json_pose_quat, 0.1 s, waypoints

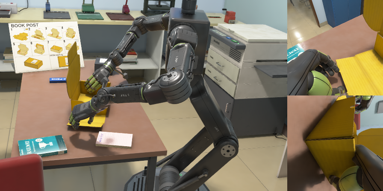R 472 -90 24, 66 11 -75, -5 99 9, 4, tips 14 39 122, 19 57 124, 4 59 124, -13 60 122, -28 62 109. L 420 311 56, 3 -44 -90, -100 -8 1, 32, tips 15 -23 124, 21 -70 125, 4 -70 126, -12 -71 122, -28 -73 109. Base. Camera 138 1577 762, 3 -91 -40, -100 -6 8
{"right": {"position": [0.472, -0.090, 0.024], "rotation": [0.352, -0.008, 0.934, 0.054], "gripper": 0.004, "thumb": [0.014, 0.039, 0.122], "index": [0.019, 0.057, 0.124], "middle": [0.004, 0.059, 0.124], "ring": [-0.013, 0.060, 0.122], "little": [-0.028, 0.062, 0.109]}, "left": {"position": [0.420, 0.311, 0.056], "rotation": [0.157, 0.717, -0.660, 0.164], "gripper": 0.032, "thumb": [0.015, -0.023, 0.124], "index": [0.021, -0.070, 0.125], "middle": [0.004, -0.070, 0.126], "ring": [-0.012, -0.071, 0.122], "little": [-0.028, -0.073, 0.109]}, "base": [0.000, 0.000, 0.000]}

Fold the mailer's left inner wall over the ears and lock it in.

{"right": {"position": [0.471, -0.090, 0.012], "rotation": [0.374, -0.010, 0.926, 0.052], "gripper": 0.000, "thumb": [0.019, 0.068, 0.107], "index": [0.020, 0.042, 0.118], "middle": [0.005, 0.051, 0.121], "ring": [-0.012, 0.055, 0.120], "little": [-0.027, 0.059, 0.109]}, "left": {"position": [0.421, 0.315, 0.054], "rotation": [0.165, 0.725, -0.648, 0.163], "thumb": [0.015, -0.022, 0.124], "ring": [-0.012, -0.072, 0.122], "little": [-0.028, -0.072, 0.109]}}
